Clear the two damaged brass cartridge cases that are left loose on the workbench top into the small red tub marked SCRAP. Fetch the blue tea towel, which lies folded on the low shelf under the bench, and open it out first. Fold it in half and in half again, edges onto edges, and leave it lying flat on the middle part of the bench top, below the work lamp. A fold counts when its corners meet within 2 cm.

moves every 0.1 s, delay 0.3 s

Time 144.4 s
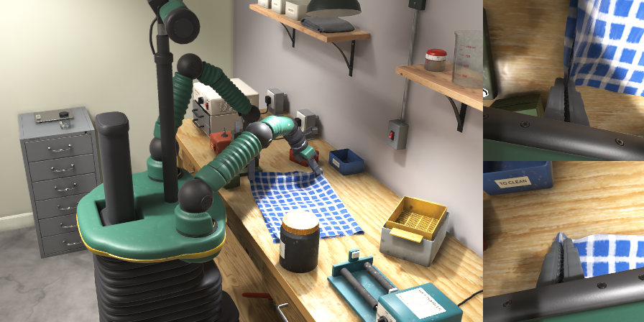C526 R579757763551583522545496411005e513681678 L510758748501600496519496402003e453637732

R500459495504502502500 L499460497501500501500
R500452495504502502500 L500453497502500500500
R500451494504502502500e501486489 L500451496
R501452489503503503500 L500453491
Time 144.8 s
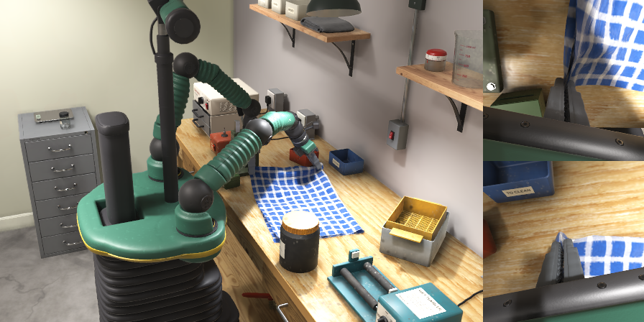C526 R579746762549584524543500410005e513675675 L510747748501600497519497402003e448635727

R503457482502504504500 L502457484499500501500
R506470469499505506500 L505470470496500500500
R508483458495506508500 L508483457493500499500
R509492452493506508500 L509493452491500499500
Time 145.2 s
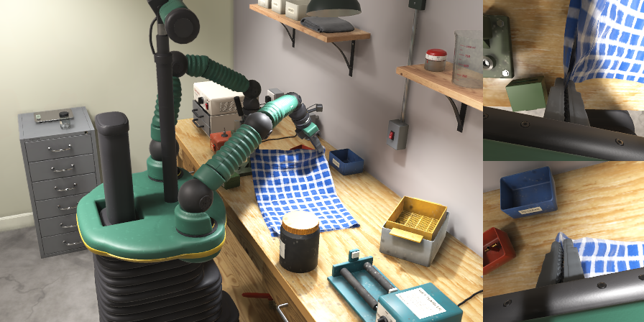C526 R580726758547584526540506408005e513669670 L510727745501600498519498402003e440632721

R508497453493506508500 L508497455491500499500
R506499464494505506500 L506499465493500499500
R503500477496503504500 L503499477495500499500
R501500489498502502500 L501499489
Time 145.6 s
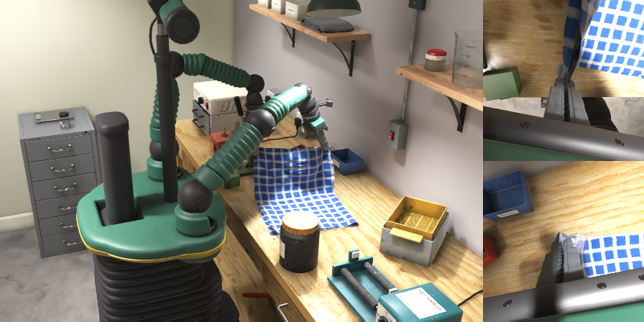C526 R583722740539591516532503405005e515664663 L514723727502599488519487403003e439632719

R500499495499501501500
hold
hold
R499499499
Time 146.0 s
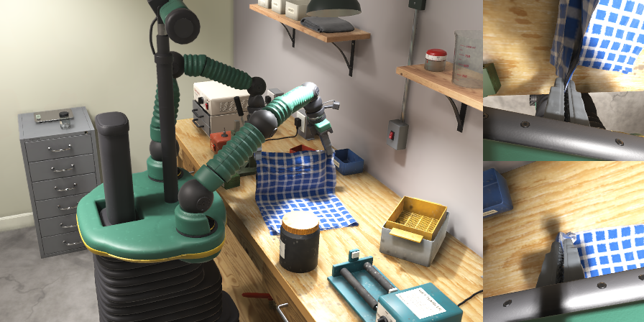C526 R584722734536593511529500404005e516664662 L515723721503599483519483403003e439632719

hold
R499499499
hold
R499499499
hold
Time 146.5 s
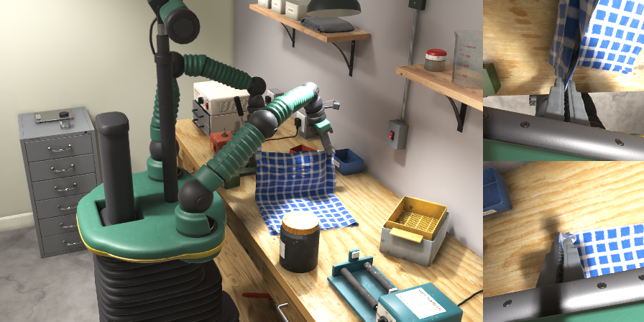C526 R584722734536593511529500404005e516665662 L515723721503599483519483403003e439632719

hold
R501498495500501501500 L501497493
R503498488500501502500 L504496486501500500500
R508499478500501504500 L508496475503500500500
R511502469499502507500 L512499466504500500500
R511512464498502509500 L512509462504500501500
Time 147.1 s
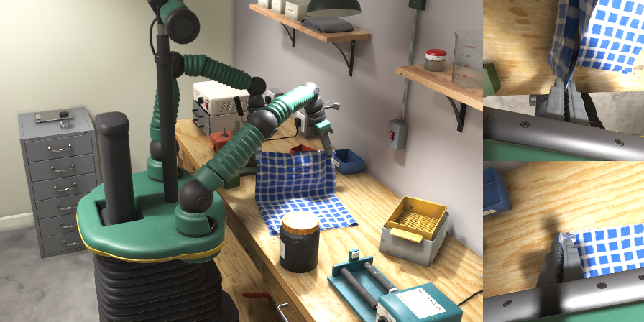C526 R585722733535593511528500404005e517664661 L516723719503599483519483403003e440632719

R509522464498502510500e518512485 L510521462504499501500
R508528465497503510500 L508529465504499500500
R507531466497503510500 L506532467504499500500
R505530468497502510500 L505531469504500500500
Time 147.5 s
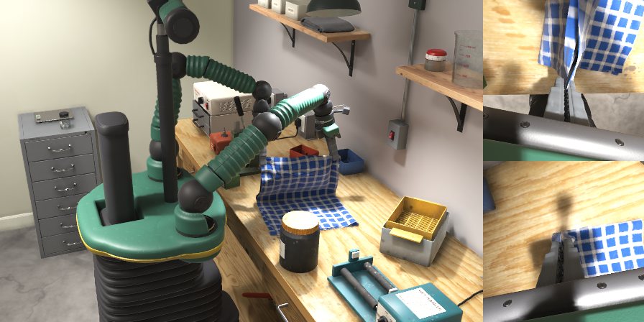C526 R589726720525596508526501404005e522666654 L520725706501599489519489402003e446633719

R504527471497502509500 L504528472503500500500
R503520478497501507500 L503521479502500500500
R501512486498501504500 L502513487
R500504493 L500505495
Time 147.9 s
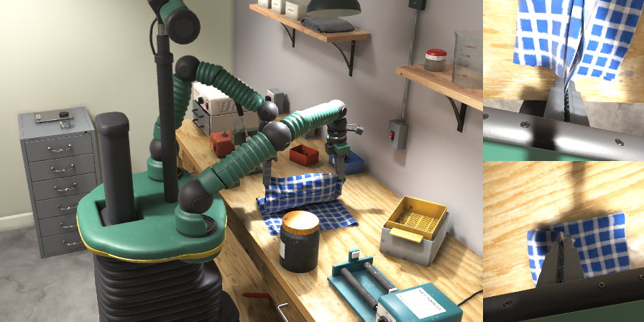C526 R592739707511599504523501403005e528673650 L523739692501600496520496402003e457637718

L498500499
R498498501500500500500 L498498500501500500500
R498498501
hold
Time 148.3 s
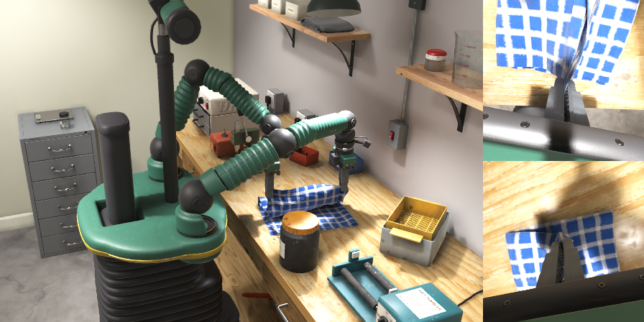C526 R594745701505600501522500402005e530675649 L525744687500600497520497402003e461638717

hold
hold
R498497500 L497498502
hold
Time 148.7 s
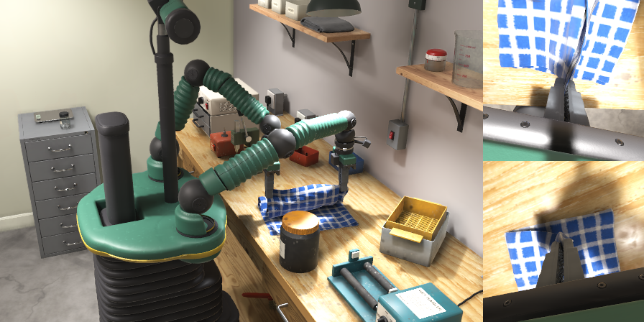C526 R593744702505600502522500402005e530676650 L525744687500600498520498402003e461638717

hold
hold
L499499500
Le504502508
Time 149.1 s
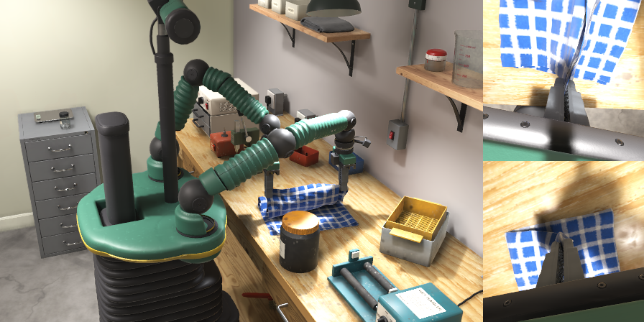C526 R593744702505600502522500402005e530675650 L524744688500600498520498402003e460638717

Le505503513
Le506503514
Le506504513
R499501497501500501500 L499501496501499500500
R501505491503500502500 L500505491504499501500
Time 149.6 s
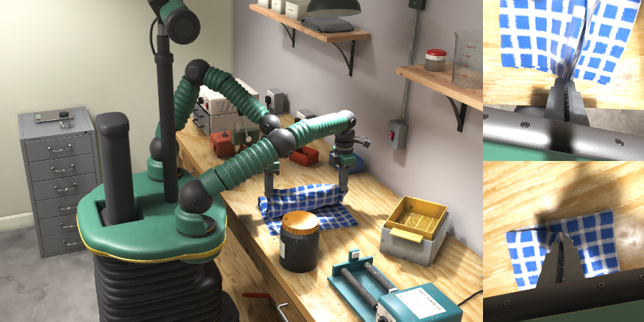C526 R593744702505600502522500402005e530675650 L524744688500600498520498402003e462639720

R504511482506501504500 L503510483508500502500
R506517474508501505500 L504515475511500502500
R507519473508501505500 L504517474511500502500
R505517477508501504500 L504516477509500501500
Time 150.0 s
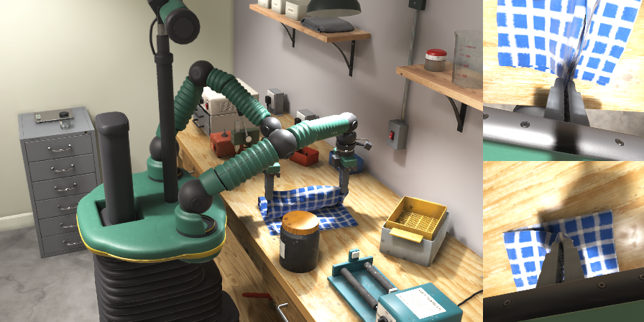C526 R594747698502600506522505402005e532676645 L525747684499600503521503402003e468642720

R503516482507500502500 L502515481507500501500
R502515484506500501500 L501516484506500501500e522520485
R502513487504500501500 L500514487504500501500e520519489
R502510490503500501500 L500511490503500501500e516516493
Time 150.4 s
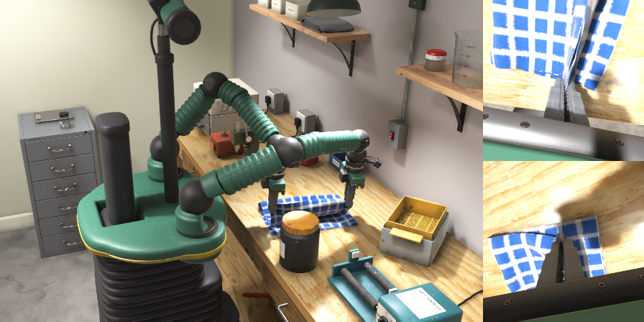C526 R597755688497599517520517404005e535677633 L527754674496598517521517404003e478650710

R500505495 L499506494e512513499
R499500498501500500500 Le510510506
R499498500500500500516 L498499500500500500518e509508509
R500498498 L498499498e507507503
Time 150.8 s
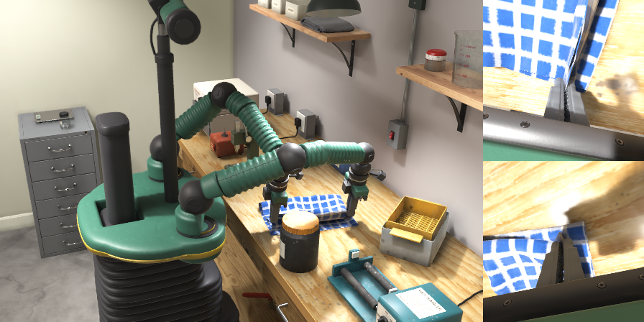C526 R598760683495597522520522405005e536678627 L528759670495597522520523405003e485657707

R500500493500500500535 L500500493500500500532e504506495
R500500489 L501500489
R501499488 L502500488
R501499490 L501500490
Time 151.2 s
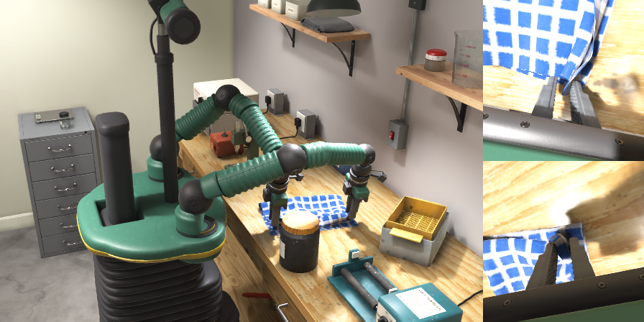C526 R598761682495597522520522405034e536679626 L528760668495597522520523405035e487659708

R500499492 L500499493
R500498494498500499500e501502497 L500498495498500499500e504503502
R500496495495500498500 L500496495495500498500
R499493497491500498500 L500493496491500498500
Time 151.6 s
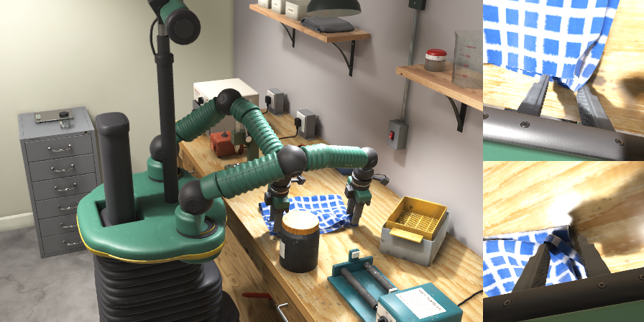C526 R599761677495597522520523405042e536678624 L529760664495597522520523405042e489661705

R498488498488500498500 L499488498488500497500
R497481506489500498500 L497482507489500497500
R495476517491500498500 L495477516491500498500
R494479519493500498500 L495479518493500499500
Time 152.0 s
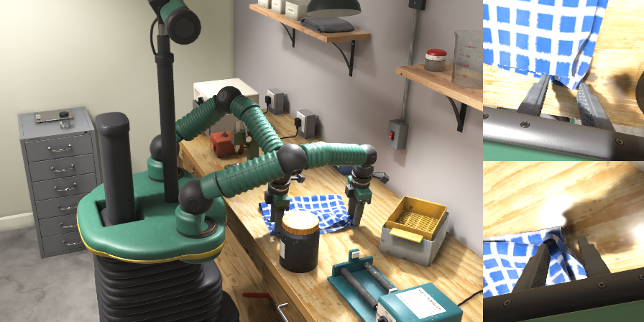C526 R600759675497599511521511403042e535677628 L530758662498599511521511403042e487658711

R495485514495500498500 L496485514496500500500
R498491506 L497492508498500500500
R499496501
hold
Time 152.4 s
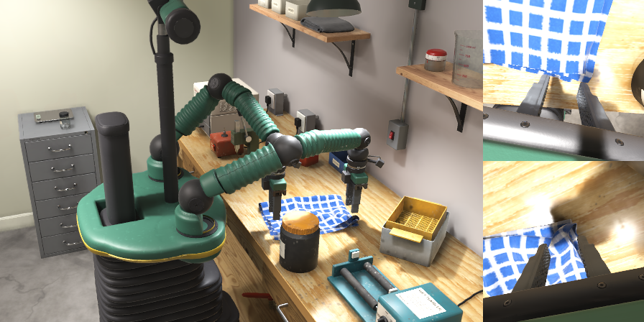C526 R598752681500600501521501402042e534676636 L528750667500600501521501402042e481651719

hold
R499502497500500500504 L503502497500500500486
R500506494 L506506492
R501509492 L512513484
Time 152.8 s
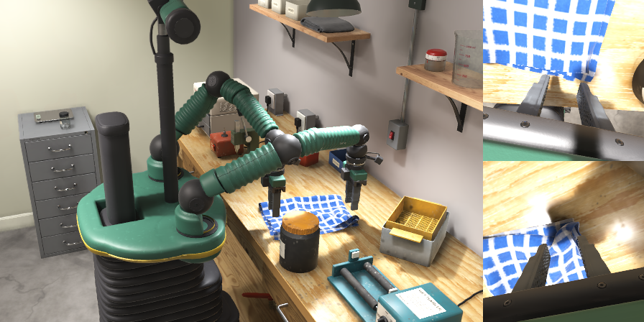C526 R598750682500600500521500402042e533675638 L528749668500600500521500402042e479650721

R501508491 L516519479
R500504494 L514521482e522524487
L509519488
L504518494
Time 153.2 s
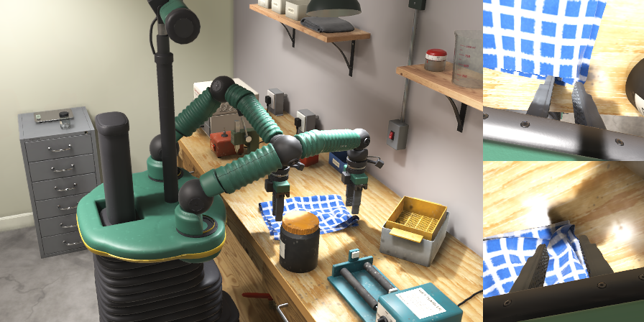C526 R599754679500600500521500402046e534676636 L533755662499600500521500402028e486656716

R497498502 L501517498
L499513501
L498509500
L499504500
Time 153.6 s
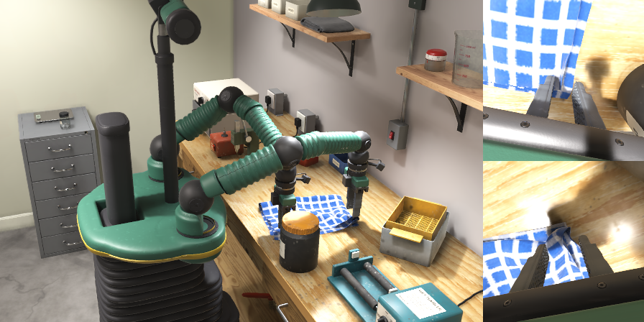C526 R599755679500600500521500402046e534676635 L536764659500600500521500402028e491662713

hold
hold
L498498501500500500486
hold
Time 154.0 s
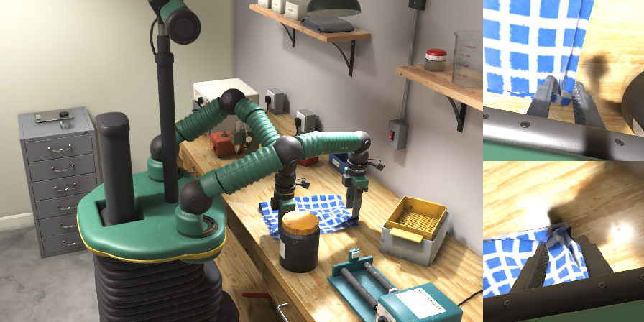C526 R599755679500600500521500402046e534676636 L536767659500600500521500402028e491663713

L499499501
hold
L499499501500500500486
hold
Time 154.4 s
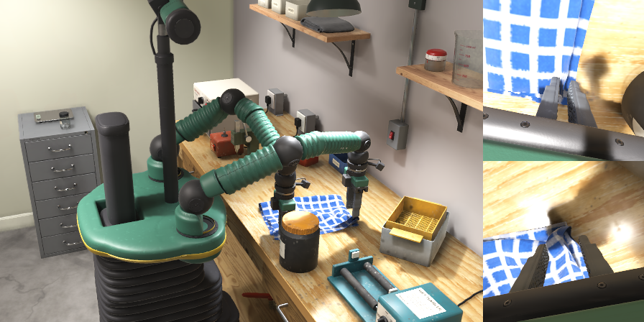C526 R599755679500600500521500402046e534676636 L536767659500600500521500402014e491663713

hold
hold
hold
hold
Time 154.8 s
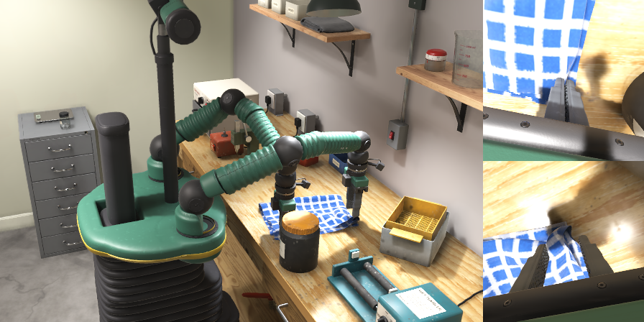C526 R599755679500600500521500402046e534676636 L536767659500600500521500402002e491663713

L498498500
L496498500
L494498501
L492498501
L492498501
L492499501
L493499501500500500522
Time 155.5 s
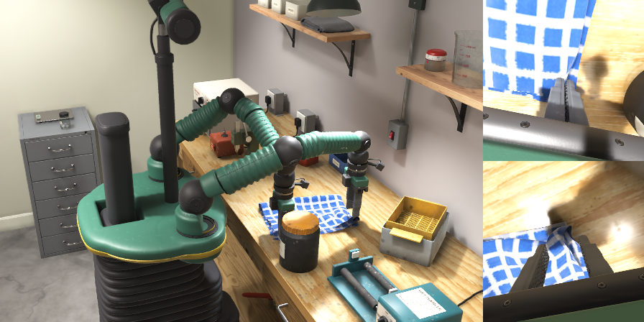C526 R599755679500600500521500402046e534676636 L534766659500600500521500402002e491662713

L495498500
L497497500500500500540
L499497499500500500529
L499496499
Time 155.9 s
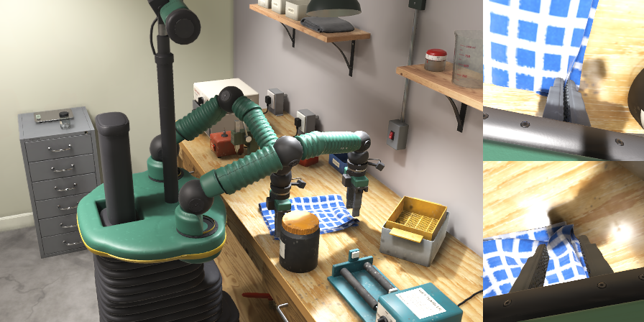C526 R599755679500600500521500402046e534676636 L532766659500600500521500402019e490661713

L498493500503500500500
L497489500505500501500
L497492500504500501500
L498496500
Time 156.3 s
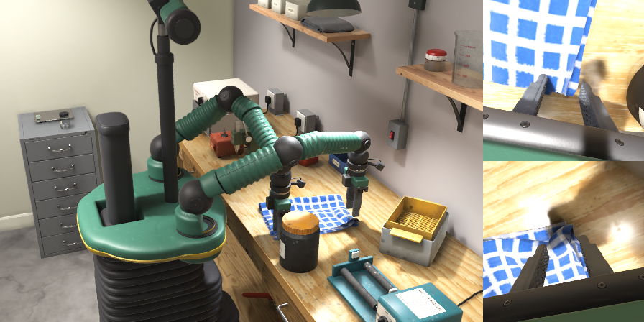C526 R599755679500600500521500402046e534676636 L532765659500600502521502402048e489661712

hold
hold
hold
hold
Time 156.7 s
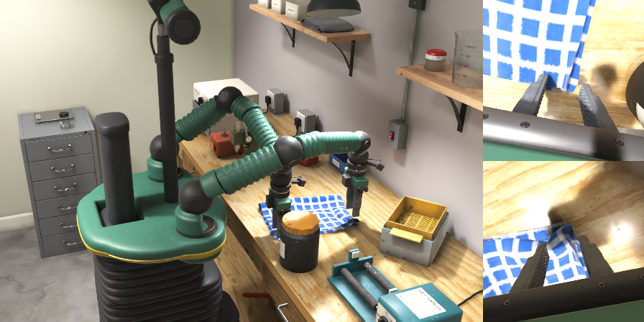C526 R599755679500600500521500402046e534676636 L532763658499600505521506402048e489661711

R500504497 L499502500
R501510495 L499505499
R501515495 L499508499501500500500
R500516497 L498508499
R499514499 L498507499
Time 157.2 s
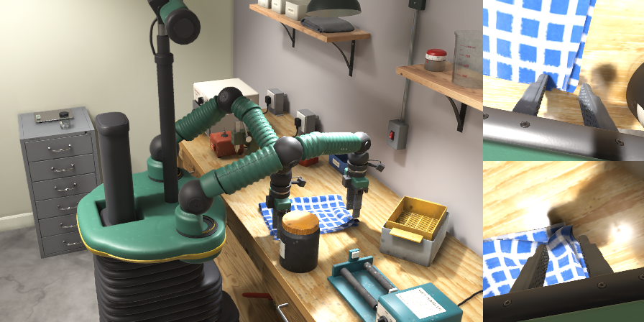C526 R599757678500600500521500402046e534677635 L532765658499600505521505402048e490661710

R499510500500500500490 L498505501500500500490
R498504502 L498502503501500500500
R498500503500500500488 L498501505502500500485
R498499503 L498502506502500500500
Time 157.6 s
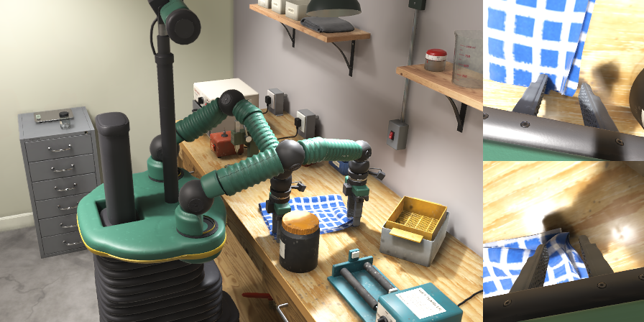C526 R600764677500600500521500402038e536679635 L531768658498600507521507402041e491663709

R498499503500500500490 L498502506502500501490
R499499504 L497501508502500501500e503504502
R499498504500500499492 L497501506502500500491e503503503
R499498503 L497500506500500500500e501500506
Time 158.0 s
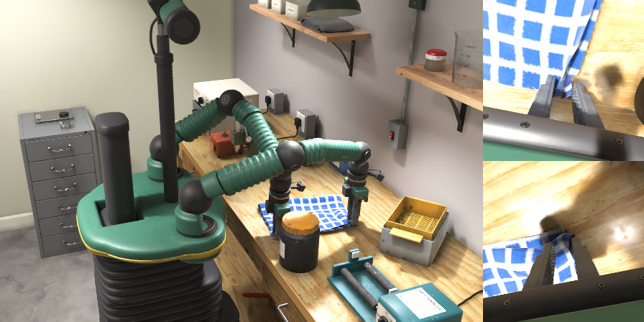C526 R599764678499600500521500402019e536679635 L531768660498600510521510403020e491663708

R498497502500500500495 L498499505497500500500e499497509
L498498505495500499500
R498497502 L498497505495500499495
R498496502 L498496504
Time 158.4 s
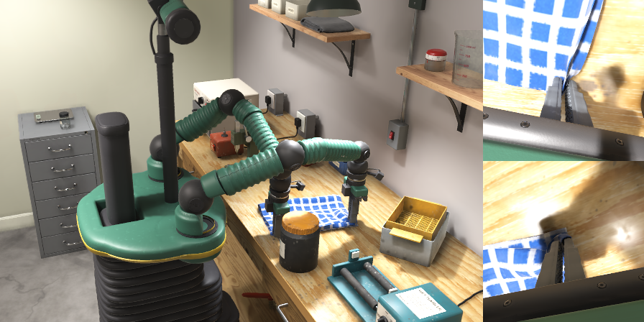C526 R599764679500600500521500402002e536679636 L531767662498600510521510403008e490662711

R498494502 L498494502
R498491502 L497491503499500500500
R498487504 L497488505498500500500
R497481507 L497483508497500499500
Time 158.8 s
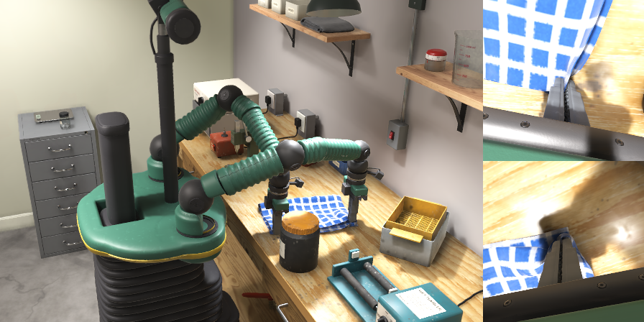C526 R599763679500600500521500402002e535679636 L530766663499600505521506402003e489660714

R496477509 L496479510497500499500
R497478508 L495480509
R497484506 L496485507498500500500
R498491503 L498492504
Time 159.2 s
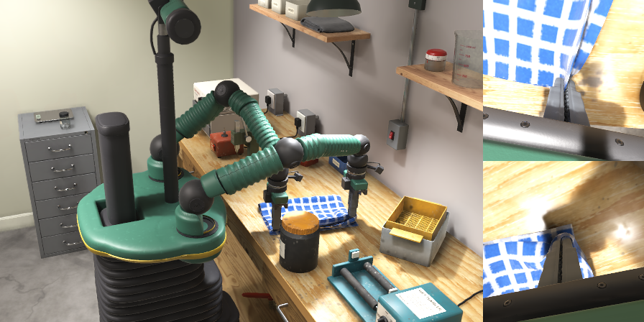C526 R599756682500600500521500402002e534677638 L530760666500600502521502402003e485655718

hold
hold
hold
hold
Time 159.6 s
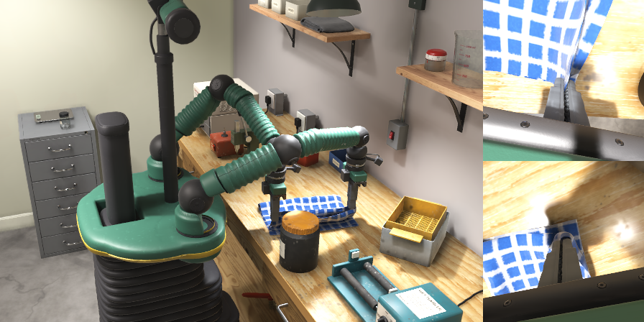C526 R598752683500600500521500402002e534677640 L529756668500600500521500402003e482653720

hold
R497492505500500499500 L497492505
R496484511500500498500e497498503 L496485511
R493473519501500496500 L493476520
R491466524501500495500 L491470526
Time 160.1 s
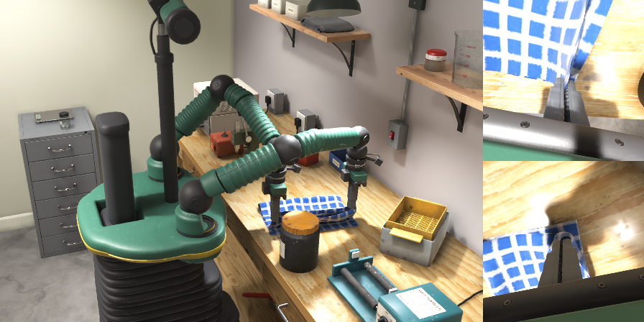C526 R598752683500600500521500402002e533676640 L529756668500600500521500402003e481652721

R490462528501500494500 L491466529e475484517
R491461529501500494500 L491465530
R491463531501500493500 L491466532499500500500
R491466532502500492500 L490469533498500500500
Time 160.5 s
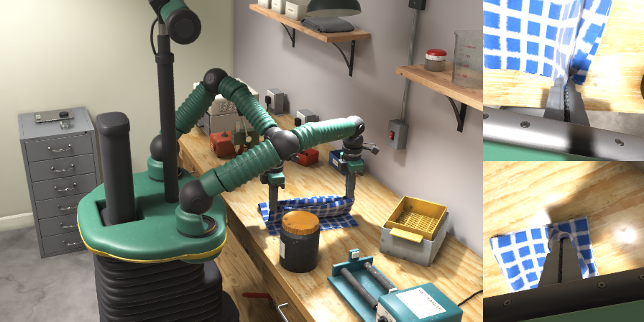C526 R596741692506600501521500402002e530671643 L527746676500600500521500402003e472645726

R491469534502500491500 L490471536496500500500
R490472536502500490500 L490473537495500500500
R490476539502500490500 L490477539494500499500e467491505
R490481540503500489500 L490481541494500499500e470493502
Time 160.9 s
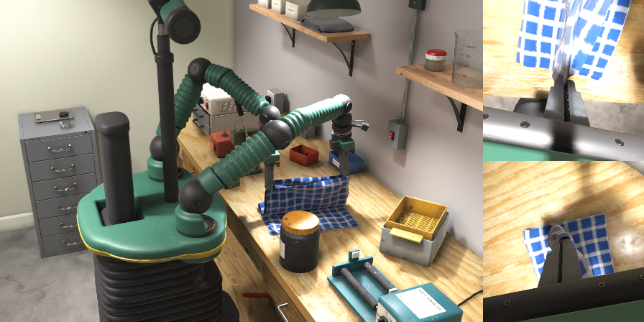C526 R593726705516599503521500402002e524666651 L523732690501600497521497402003e456638730

R490489542503500489500 L490488543495500500500
R491496541503500490500 L490496542496500500500
R493506532502500493500 L492507532
R496514517501499498500 L495514517
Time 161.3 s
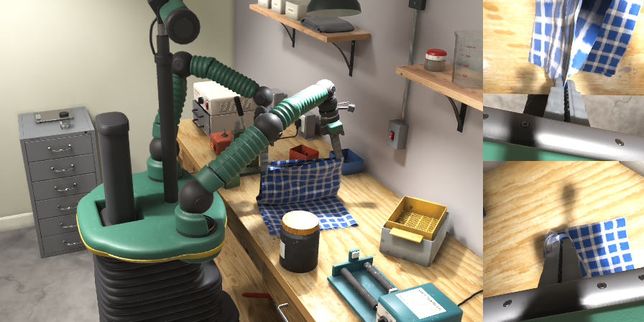C526 R589717722531595506520500402002e518664659 L520724707503599489520488403003e443634730

R502517491499499505500 L501517491502500500500
R507519468498500510500 L506518469503500500500
R509522458498500512500 L508521459504500501500
R508525459498500512500 L508525460505500501500
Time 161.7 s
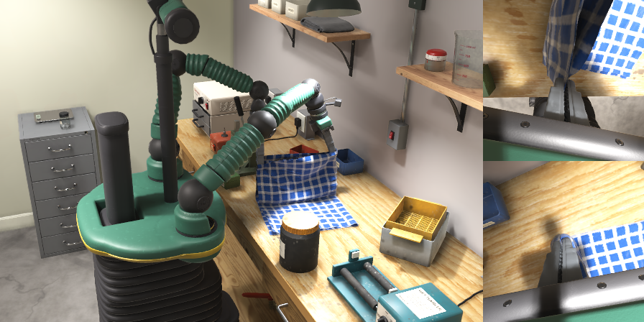C526 R586721733537593508521500402002e517667664 L517728718503599486520486403003e442635733

R507527463498500511500e520514485 L507528464506500501500
R505527468498500510500e519516487 L506528467507500500500
R503521475498500508500 L504522474506500500500
R501514483499500506500 L503514482504499500500
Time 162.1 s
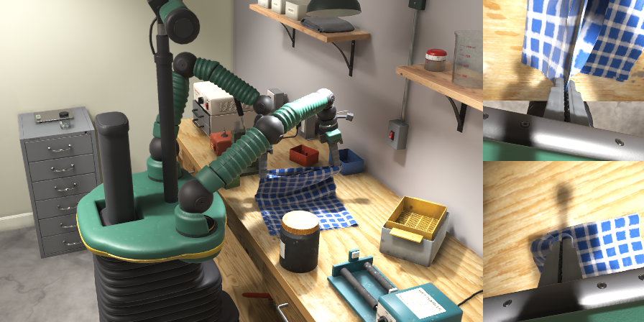C526 R590731717521598505521500402002e524670656 L520738703501600492520492402003e455638734

R500506491 L501505491
R499500497499500500500
R498498500
hold
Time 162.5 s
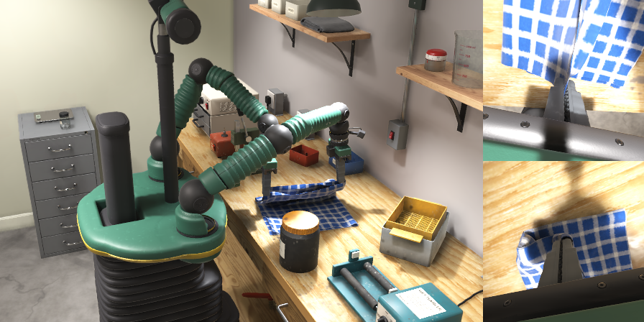C526 R592740708510599503521501402002e528674652 L522747693499600500521500402003e464642731

hold
hold
hold
hold
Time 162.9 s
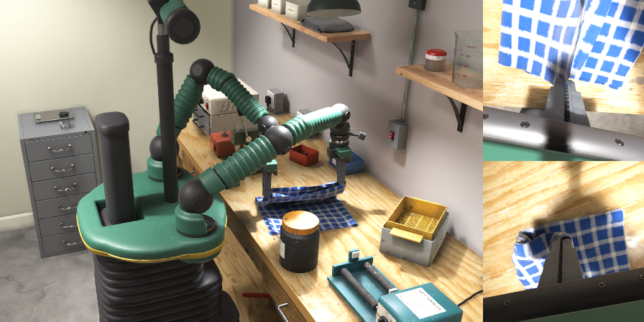C526 R592740708510599502521500402002e528674653 L522747693500600500521500402003e464642731

hold
R498497500 L499498500
R498491501501500499500 L498491501
R498482502501500498500 L498482503
R498473503501500496500 L497473505
R497470502501500496500 L497472504
R499487492500500500500 L500488494
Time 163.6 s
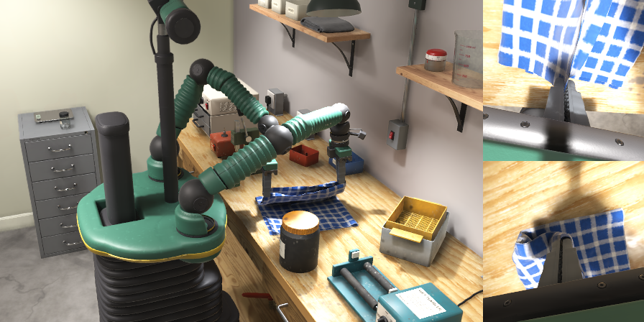C526 R592738708511599503521500402002e527673653 L522744694500600500521500402003e462640731

R503509481499500504500 L503509484e518509502
R506523476499500506500 L505522478e525513501
R506526476499500506500 L506525478
R504525476498500505500 L504525479
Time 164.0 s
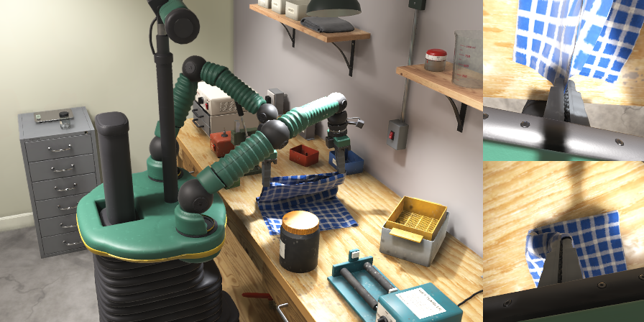C526 R592731707513599503521500402002e527670651 L522738693500600500521500402003e462640730

R502525477498500505500 L502525480
R502525479499500504500 L501525481
R502525481500500503500 L502525483
R502522483500500502500 L502521486
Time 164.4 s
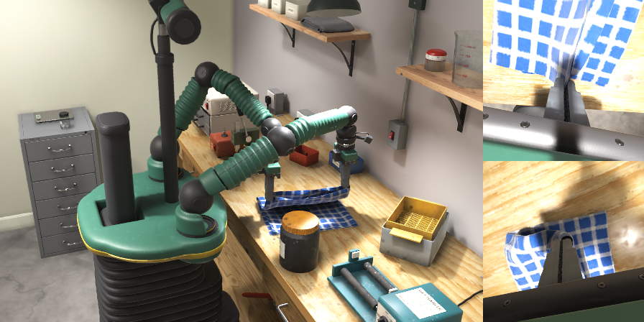C526 R595742697505600501521500402002e531675646 L525749684499600500521500402003e472646728

R501516487499500502500 L502516489
R500507494 L500508494
R499501499
R498498501500500499500
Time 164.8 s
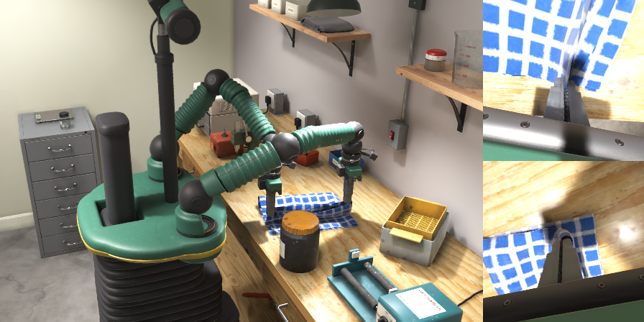C526 R596753689500600500521500402002e533677642 L526759677499600500521500402003e479651724

hold
hold
hold
hold
